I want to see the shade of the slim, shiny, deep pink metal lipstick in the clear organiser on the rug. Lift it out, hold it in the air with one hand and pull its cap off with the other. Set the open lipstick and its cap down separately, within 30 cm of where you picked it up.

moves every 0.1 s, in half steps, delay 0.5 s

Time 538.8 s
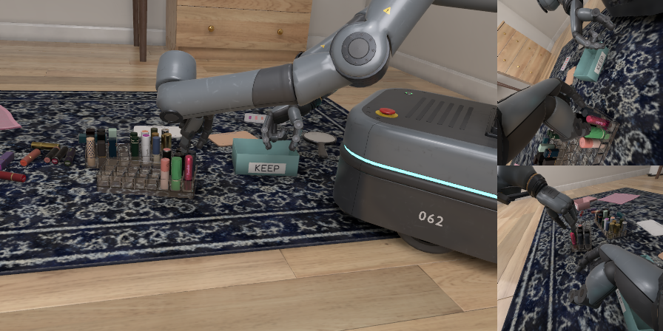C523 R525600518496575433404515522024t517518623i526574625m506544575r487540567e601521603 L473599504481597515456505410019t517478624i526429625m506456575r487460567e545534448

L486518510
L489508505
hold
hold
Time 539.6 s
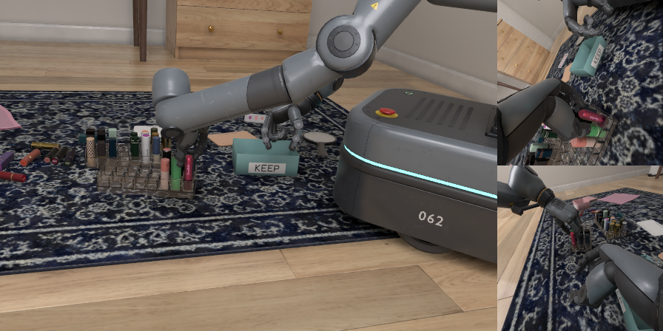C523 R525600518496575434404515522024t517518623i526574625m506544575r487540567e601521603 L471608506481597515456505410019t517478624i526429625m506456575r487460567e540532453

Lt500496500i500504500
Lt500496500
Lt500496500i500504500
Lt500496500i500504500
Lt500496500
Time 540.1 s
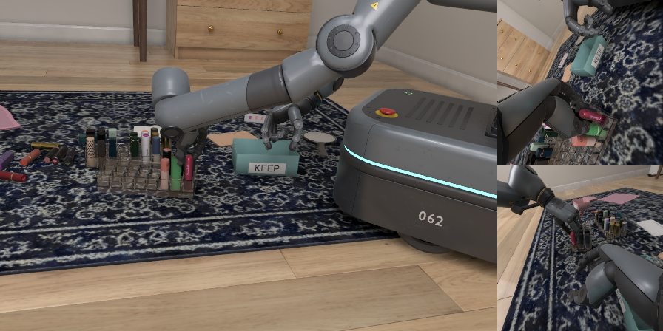C523 R525600518496575434404515522024t517518623i526574625m506544575r487540567e601521603 L471608506480597515456505410012t517473624i525432625m506456575r487460567e540532453

Lt501496499i500503499m500500499
Lt501491497i499508497m500500497r500500497
Lt502487495i499512495
Li499512496m500500497r500500497
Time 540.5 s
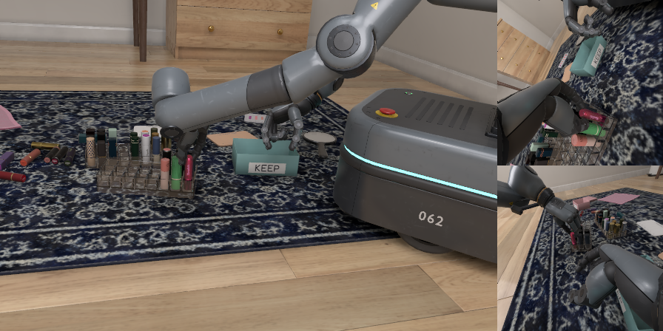C523 R525600518496575434404515522024t517518623i526574625m506544575r487540567e601521603 L471608506480597515456505410006t517469624i525436625m506456575r487460567e540532453

Lt503486496i499513496m500500497r500500497
Lm500500497r500500497
Li499514495m500500497r500500497
Lm500500497r500500497
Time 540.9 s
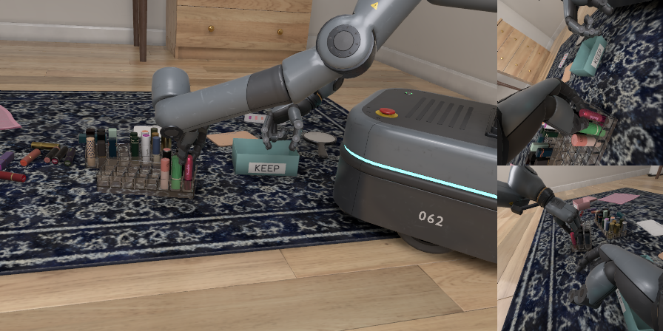C523 R525600518496575434404515522024t517518623i526574625m506544575r487540567e601521603 L471608506481597515456505410003t517467624i525437625m506456574r487460566e540532453

Lm500500497
L498502501m500500497r500499497
L498488501t504486495m500500497
L498468501
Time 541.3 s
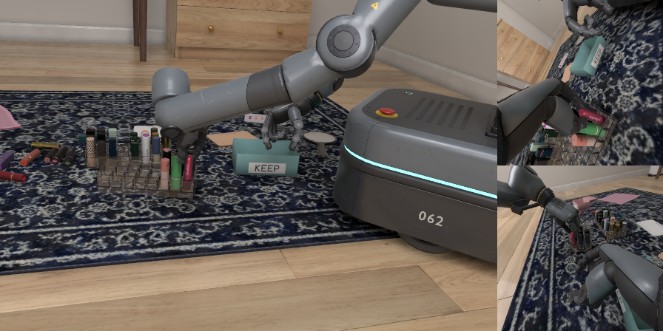C523 R525600518496575434404515522024t517518623i526574625m506544575r487540567e601521603 L471608506481597515456505410002t516466623i525438624m506456570r487460562e540532453

L498444501m500499498r500499499e522508473
L504430501499498498500e527508470
L530432502499492498500
L557444503500486500500
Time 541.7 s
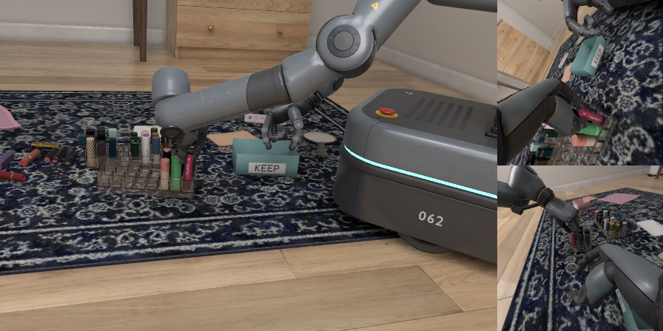C523 R525600518496575434404515522024t517518623i526574625m506544575r487540567e601521603 L471607506481597515456505410002t516466623i525438624m506456566r487459558e540532453

L582468504500480500500
L599486506500476500500
L605494506501474498500e623520464
L605494506502474499500e625512472
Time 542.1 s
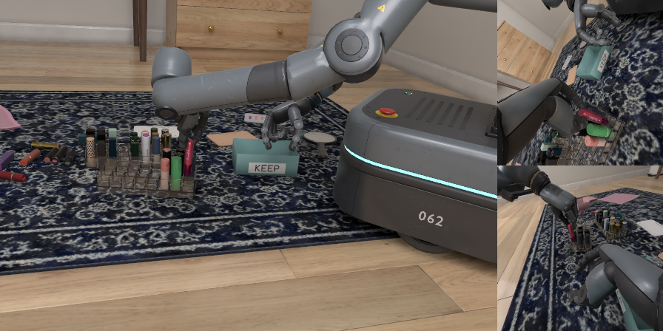C523 R525600518496575433404515522024t517518623i526574625m506544575r487540567e601521603 L471596506481597515457505410002t516466623i525438624m506455564r487458557e544533449

L604494507500474500500e624502474
L602494507500476500500e621492479
L591494506500478500500
L578496503500482500500
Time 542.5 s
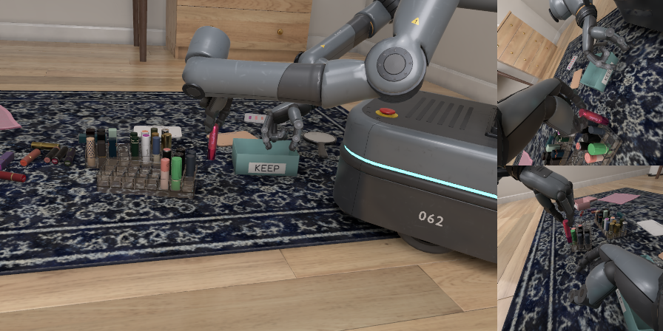C523 R525600518496575433404515522024t517518623i526574625m506544575r487540567e601521603 L487587506478597512469505405002t516466623i525438624m506455563r487458557e562538440

L557498503501486498500
L538500502501490498500
L519502503500496500500
hold
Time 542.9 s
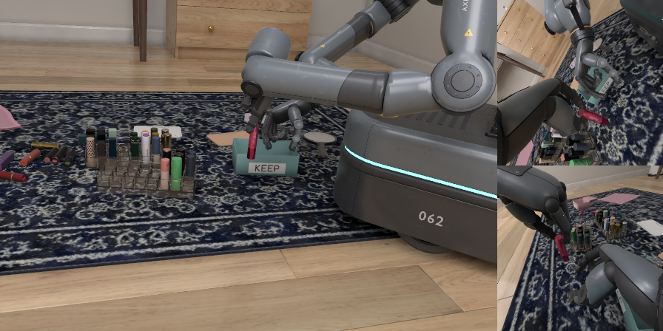C523 R525600518496575433404515522024t517518623i526574625m506544575r487540567e601521603 L510585507477597508488505401002t516466623i525438624m506455563r487458557e587539435

hold
hold
hold
R497504488496500501500
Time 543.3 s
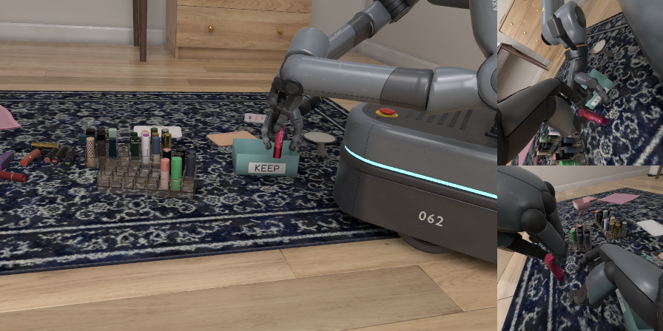C523 R525600518496575434404515522024t517518623i526574625m506544575r487540567e601521603 L523584507476597506500506400002t516466623i525438624m506455563r487458557e602536434

R496504478494500502500
R496506472495500504500 Lt505486496r500499500
R496506470495500504500e519524480
R497506474495500504500e522524481
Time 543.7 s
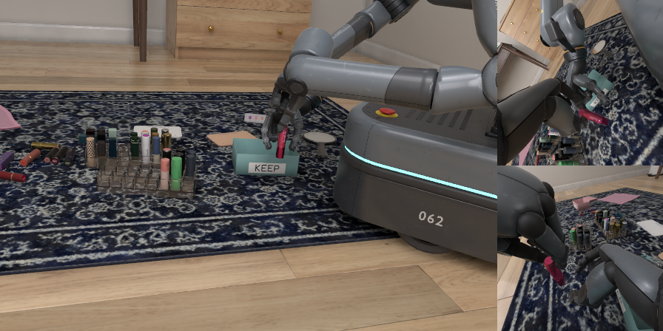C523 R525600518496575434404515522024t517518623i526574625m506544575r487540567e601521603 L524584508476597506500506400002t516466623i525438624m506455563r487458557e603536434

R497506482e519520486
R498506492e515512494
Re511506501
hold
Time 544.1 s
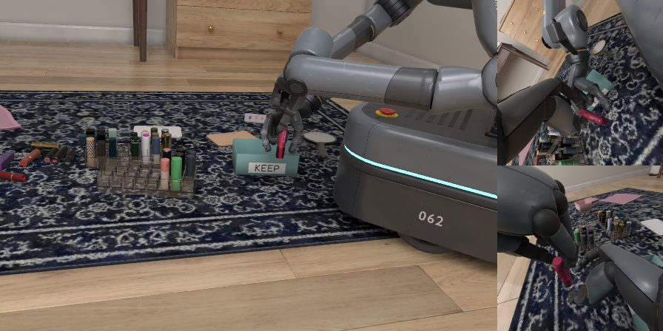C523 R524601513495572431403514522024t517518623i526574625m506544575r487540567e601523601 L524584508476597505500506400002t516466623i525438624m506455563r486457556e603536434

hold
R500502500t500503500i500497500
R502502499t500505500i500495500
R502502499t500505500i500495500
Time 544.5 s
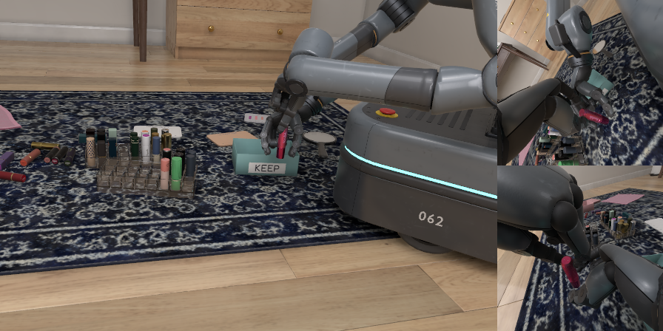C523 R524601510494571430403513522024t517518623i526574625m506544575r487540567e603527597 L524584508476597506500506400003t517466623i525438624m506455563r486457557e603536434

Rt500504500i500495500
Rt500504500i500495500
Rt500504500i500495500
Rt500504500i500494500
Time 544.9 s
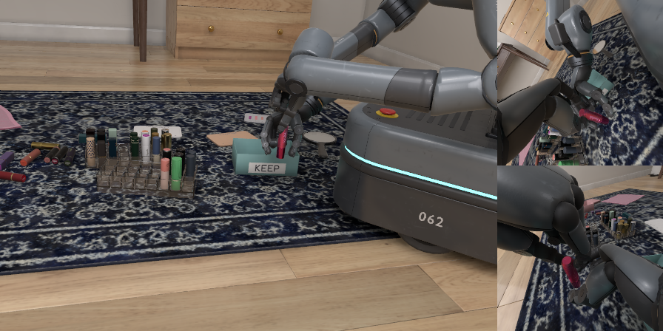C523 R524601509494571430403513522022t517519623i526572625m506544575r487540567e603527597 L524584507476597506500506400003t517466623i525438624m506455563r486457557e603536434

Rt500504500i500494500
Rt500504500i500494500
Rt500504500i500494500
Rt500503499i500496498
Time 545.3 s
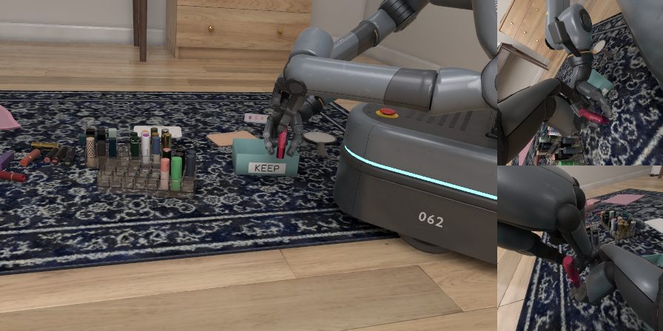C523 R524601509494571430403513522014t517525624i525566625m506544575r487540567e604527598 L524584508476597506500506400003t517466623i525438624m506455563r486457557e603536434

Rt500508497i499491496m500500498r500500498
Rt501515495i499485493m500500497r500500497 Lt504483494i498517493
Rt503524492i498477490m500500497r500500497 L500498500t505475490i498525489
Rt504526490i498474487m500500497r500500497 L500494500t505474489i498526488
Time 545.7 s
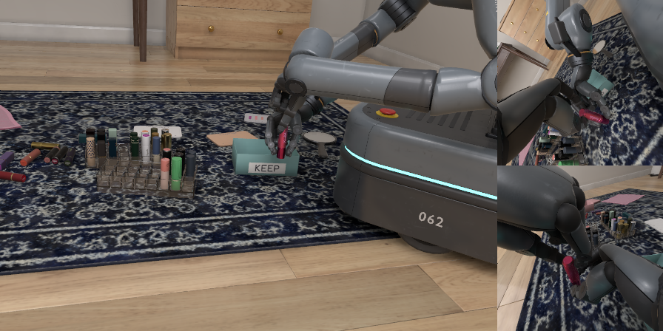C523 R524601509494571430403513522007t517528624i525560626m506544575r487540567e604527598 L524584508476597506500506400003t517466623i525438624m506455563r486457557e603536434

Rt504526490m500500497r500500497 L499492502t505474489
Rt505526490i498474487m500500497r500500497 L499488502t506474489
Rm500500497r500500497 L499484502
Rm500500497r500500497 L501482502t503479491i499518491
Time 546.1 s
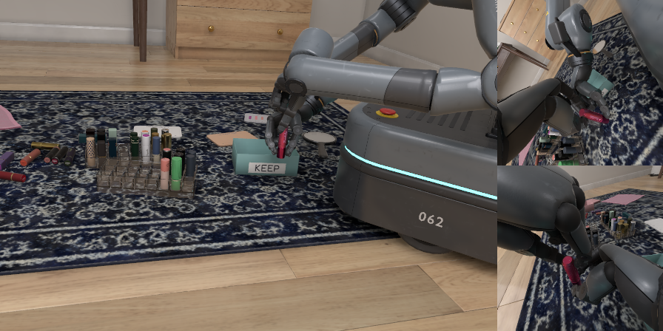C523 R524601509494571430403513522005t516530623i525559624m506544573r487540565e604527598 L524584508476597506500506400002t517466623i525439624m506455563r486457557e603536434

L501484502t502485494i499513494
Rt509526490m500500497r500501498 L501482502t500507503i501492504m500501511r500503510
L501482502t501504504i500495504
Lt501502503i500497503
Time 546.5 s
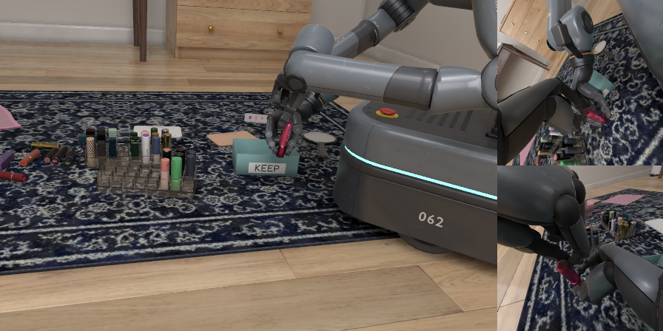C523 R524601510494571430403513522003t513531622i524558624m506544569r487540561e604527598 L524582508476597506500506400000t517457620i524448621m506455563r486457557e603536434

Rt510526490m500501498r500501499 L498500501t501498501i500503501
Li499506500m500500501
R497504503499500498500 L501502502499500498500t500506500i500498500
R497504503500500494500 L501502502498496494500t500512500i501492499
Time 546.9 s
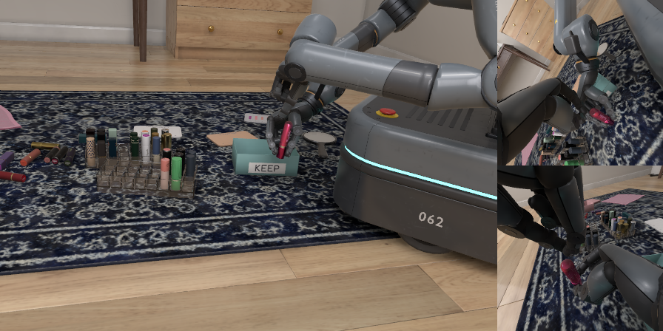C523 R524601509494571430403513522003t513531622i524558624m506544566r487541558e604527598 L524577508476597506500506400000t516458622i524445623m506456569r487459561e602536434

R498504501501500489500 L501502502497492488500t500517500i502485499
R499502498501500487500 L499502502497490482500t500515500i501485500
R498504501501500487500 L497504503497490480500e478502489
R498504501501500487500 L494506502497488480500e471498479
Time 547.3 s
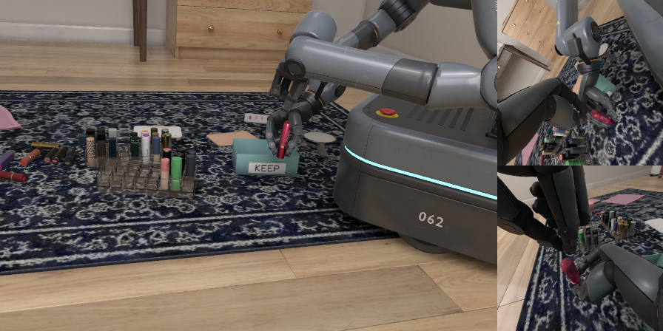C523 R524601509494571430403513522004t514531623i524558624m506545564r487542557e604527598 L524576508476597506500506400000t517459624i524446626m506456574r487460566e602536434

R498504501501498489500 L494508502497488480500
L496508501497490482500
R498504501499500498500 L498510501499494488500
Rt510527490r500501499 L498514501498496494500
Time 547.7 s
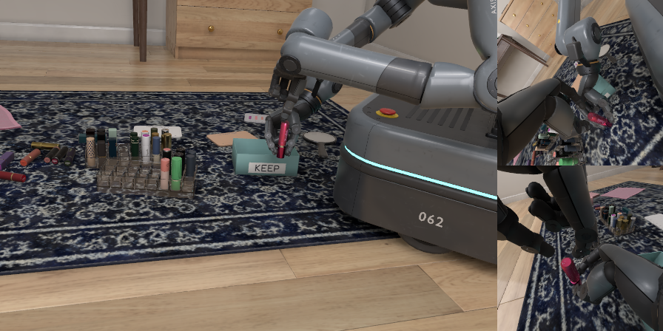C523 R524601510499572431405520522004t514531623i524558624m506545563r487542557e600524598 L524576508486599503506504400015t517476624i525431625m506456575r487460566e600537435

L498520501
L500528500
L500528500
L501524502
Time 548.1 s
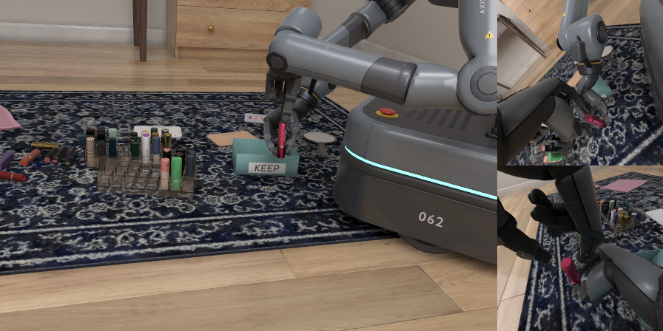C523 R524601510503572431406525522004t514531623i524558624m506545563r487542557e596522598 L524578508499600500514500401019t517478624i526429625m506456575r487460566e594538435

L499516502
L500510500
hold
hold
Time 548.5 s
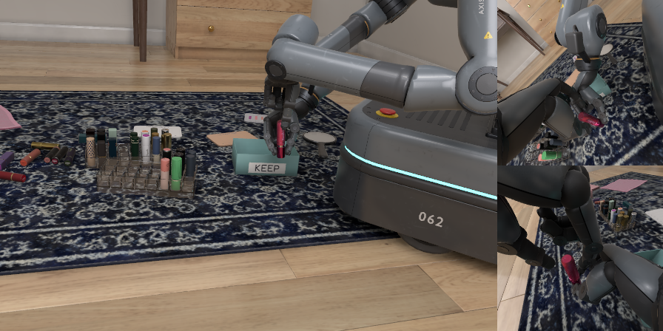C523 R524601510503572431406525522005t517530623i524558625m506545563r486543556e596522598 L524582508500600499515499401019t517478624i526429625m506456575r487460566e594539436

R500504500500500506500
R500504500502500514500
R500504500501500518500
R500502500501500518500
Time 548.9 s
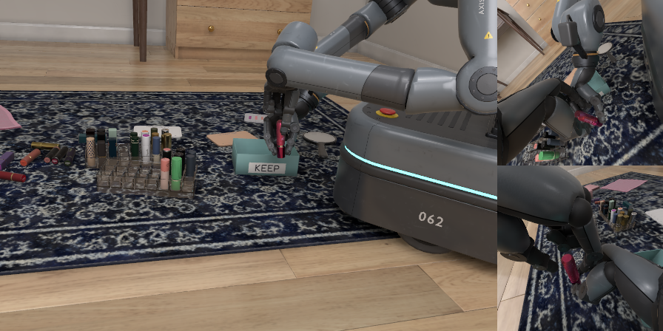C523 R524601510503572431406525522005t517530623i524558625m506545563r486543556e596522598 L524584508500600500515499401019t517478624i526429625m506456575r487460566e594539436

R500502500501500512500
hold
hold
hold
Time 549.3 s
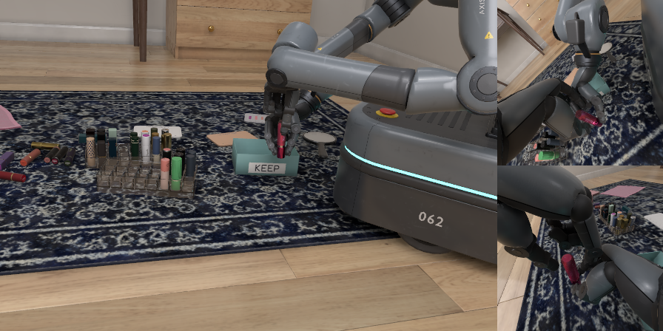C523 R524601510498573432404519522005t517530623i524558625m506545563r486543556e599524598 L524584508500600500515500401019t517478624i526429625m506456575r487460566e594539436

R498504501
hold
Lt500493500i499506500
R500504500 L499500502
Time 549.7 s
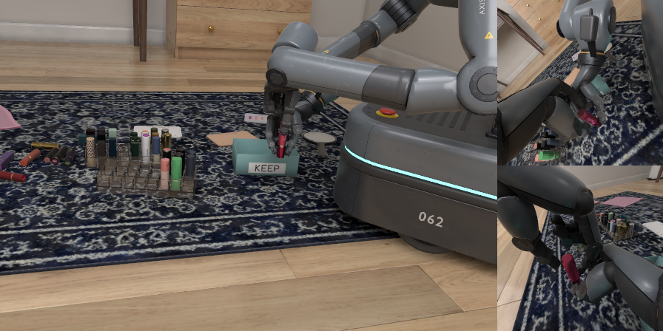C523 R524600510493573432403512523005t517530623i524558625m506545563r486543556e604527597 L524584508500600500515500401019t517478624i526429625m506456575r487460566e594539436

Lt500493500i499506500
Lt500495500i499506500
Lt500495500i499506500
Lt500495500i499506500
Lt500498499i500503499
Lt501492498i499509497m500500499r500500499
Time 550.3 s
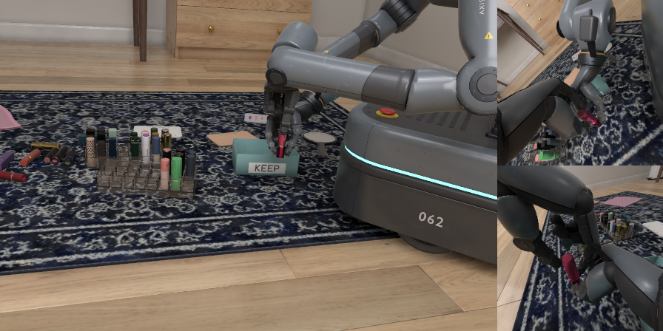C523 R524601510493573432403512523005t517530623i524558625m506545563r486543556e604527597 L524584508500600500515500401012t517474624i525433625m506456575r487460566e594539436

Lt502485495i499515494m500500497r500500497
Lt503481493i499518492
Li499517493m500500497r500500497
L500500500t505481494i499518493m500500497r500500497
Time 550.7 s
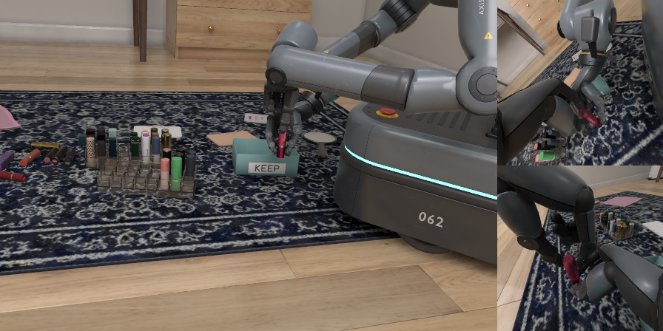C523 R524601510493573432403512523005t517530623i524558625m506545563r486543556e604527597 L524584508500600500515500401006t516469624i525438626m506456575r487460566e594539436

L500496500m500500497r500500497
L500494500m500500497r500500497
L498490501
L499488502t506482494m500500497r500499497
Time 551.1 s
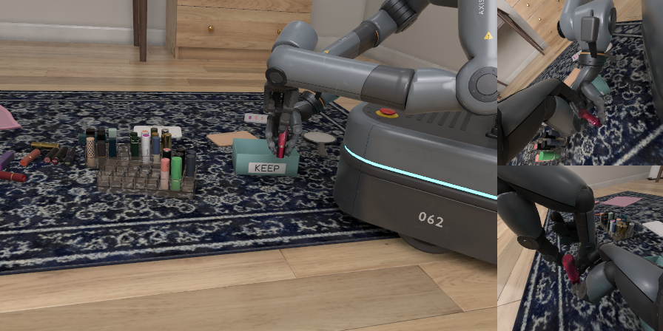C523 R524601510493573432403512523005t517530623i524558625m506545563r486543556e604527597 L524584508500600500515500401003t515468623i525440625m506456572r487460564e594539436

Rt506527490 L499486502
L500482500
L500478500m500499498r500499499
L499476502
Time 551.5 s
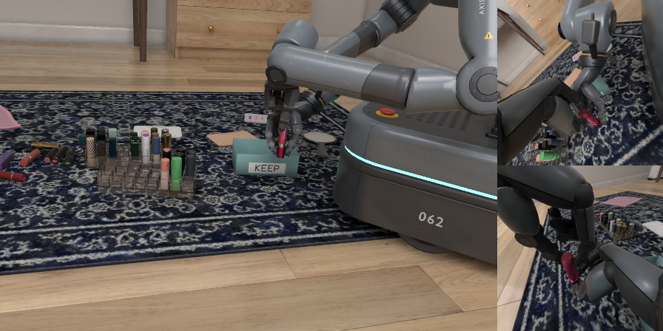C523 R524601510493573432403512523005t518530623i524558625m506545563r486543556e604527597 L524583508500600500515500401002t514467623i525440625m506456569r487460561e594539436

L499476502
L499474502
L499472502
L501474502
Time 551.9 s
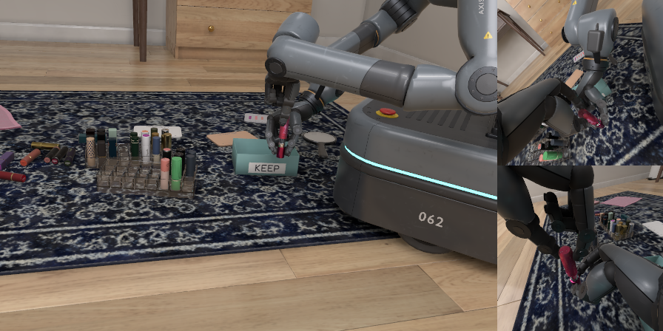C523 R524601510493573432403512523005t517530623i524558625m506545563r486543556e604527597 L524579508500600500515500401002t515467623i525440625m506456566r487459558e593539435

L501480502
L499488502
hold
hold
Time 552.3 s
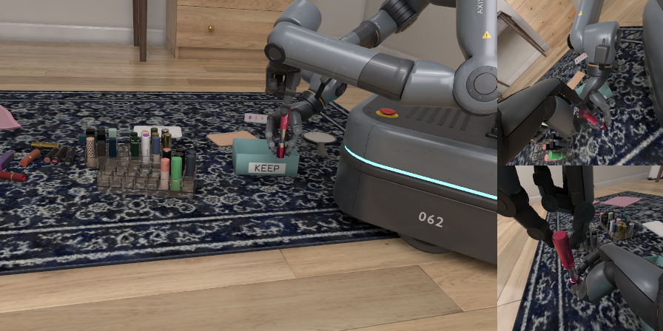C523 R524601510493573432403512523005t517530623i524558625m506545563r486543556e604527597 L524573508500600500515500401003t515467623i525440625m506455564r487458557e592539435

L500502500
hold
R498508501t505523492i498478490 L493506491t507484495i499518493m500500499r500499499
R498516501t505520493i498481491 L482512474501500498500i499517493
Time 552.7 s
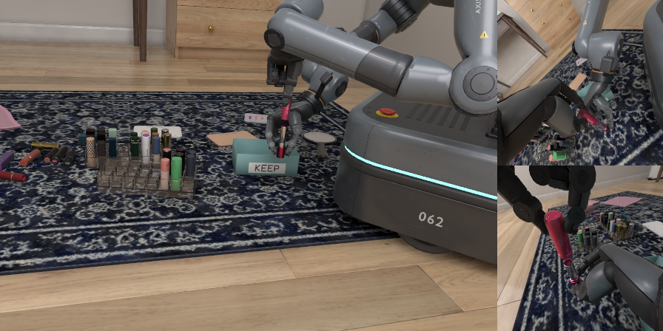C523 R524601510493573432403512523005t517530623i524558625m506545563r486543556e604527597 L524568508500600500515500401003t515467623i525440625m506455564r487458557e591539435

R499526498t505518494i498482492e513514488 L473520454503500497500t506485496i498516494
R499532498t505516495i499484493e520522482 L464530439503500497500t505486496i499515494
R498538501502500499500t505515496i499485494e521522478 L459546435503500497500t504486496
R496544501e518520476 L460564436503500495500
R498548501t504514496i499486494e513520473 L469580446503500497500i499514495
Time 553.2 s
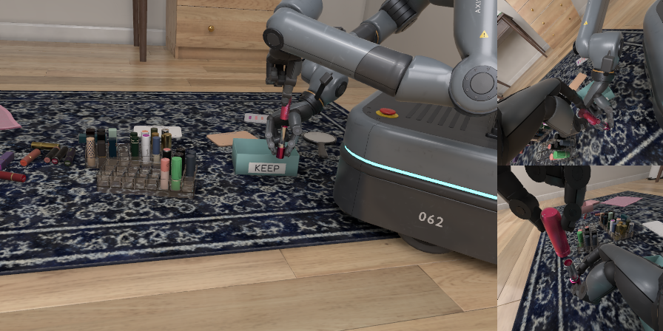C523 R524601510493573432403512523005t517530623i524558625m506545563r486543556e604527597 L523569507500600500515500401003t516467623i525440625m506455564r486457557e591539435

R498552501i499487495e511518472 L477592463
R498552499502500499500t503514496e508516471 L485598477500500500500
R498550499e503514472 L492602488
R498546499e498510478 L496602493
